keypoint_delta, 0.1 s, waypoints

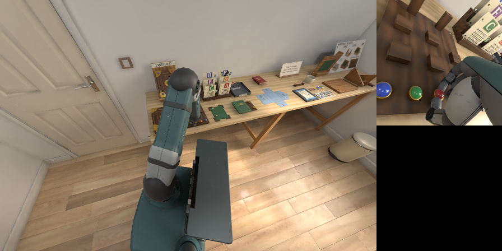R 59 762 621, 0 100 0, 31 0 95, 6, tips 18 31 106, 18 61 108, 7 44 71. Base. Head -82 52. Camera 774, 0 79 62, 100 0 0

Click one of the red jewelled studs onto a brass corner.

R501500500500499507497499495t501509496i502489495m500500498 E501500
